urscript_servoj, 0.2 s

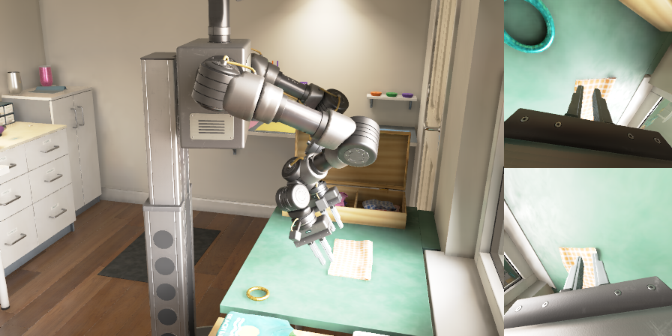R joints 72 0 -141 120 -82 -62 151, 369 -169 52, 49 -6 -87, -85 19 -49, 18. L joints 68 12 -120 109 -50 -60 73, 423 61 51, 48 -16 -86, 85 -18 50, 18. Torso joints 801. Base. Camera 209 -1473 742, -4 95 -31, 100 4 1
servoj([1.2632, -0.0064, -2.4691, 2.0869, -1.4292, -1.0774, 2.6310]) # right
rq_move(214) # right
servoj([1.1841, 0.2071, -2.0947, 1.9037, -0.8808, -1.0545, 1.2717]) # left
rq_move(214) # left
set_torso([0.801])
set_base([0.000, 0.000, 0.0000])

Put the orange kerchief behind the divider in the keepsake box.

servoj([1.2708, 0.0456, -2.4528, 2.1052, -1.3571, -1.1114, 2.5635]) # right
servoj([1.1891, 0.2008, -2.0919, 1.9068, -0.8994, -1.0473, 1.2725]) # left
rq_move(121) # left
set_base([0.000, 0.000, 0.0003])
